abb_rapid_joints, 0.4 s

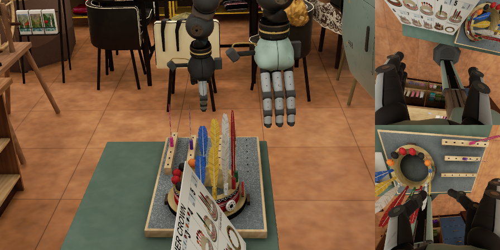R joints 118 30 -121 107 -74 16 -107, 509 -192 1092, -1 -11 -99, -1 -99 11, 42, tips 0 -31 145, 23 100 132, 0 29 147, -23 102 129. L joints 151 44 -121 131 -75 41 -100, 387 215 1258, 0 0 -100, 0 -100 0, 126, tips 0 76 145, 23 -74 147, 0 -74 147, -23 -74 147. Torso joints 847. Base. Camera 589 1218 1727, -2 -89 -45, -100 5 -5
T_ROB_R: MoveAbsJ [117.6,29.6,-121.2,107.2,-73.7,16.4,-106.5], vmax, fine, tool0;
T_ROB_R: g_MoveTo 42.3;
T_ROB_R: Set_thumb [0.0,-31.1,145.1];
T_ROB_R: Set_index [23.0,99.6,131.9];
T_ROB_R: Set_middle [0.0,28.9,146.7];
T_ROB_R: Set_ring [-23.0,101.7,129.4];
T_ROB_L: MoveAbsJ [150.7,44.4,-120.9,130.6,-74.8,40.5,-100.0], vmax, fine, tool0;
T_ROB_L: g_MoveTo 126.1;
T_ROB_L: Set_thumb [0.0,75.7,144.9];
T_ROB_L: Set_index [23.0,-74.0,146.6];
T_ROB_L: Set_middle [0.0,-74.0,146.6];
T_ROB_L: Set_ring [-23.0,-74.0,146.6];
Set_torso [846.6];
Set_base [0.0,0.0,0.0];

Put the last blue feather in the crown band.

T_ROB_R: MoveAbsJ [123.2,35.9,-126.8,112.5,-72.1,16.9,-109.3], vmax, fine, tool0;
T_ROB_R: g_MoveTo 45.3;
T_ROB_R: Set_thumb [0.0,-32.9,145.1];
T_ROB_R: Set_index [23.0,103.0,128.5];
T_ROB_R: Set_middle [0.0,30.2,146.7];
T_ROB_R: Set_ring [-23.0,101.8,129.8];
T_ROB_L: MoveAbsJ [150.7,44.3,-120.9,130.5,-74.8,40.5,-100.0], vmax, fine, tool0;
Set_base [0.0,-0.1,0.0];
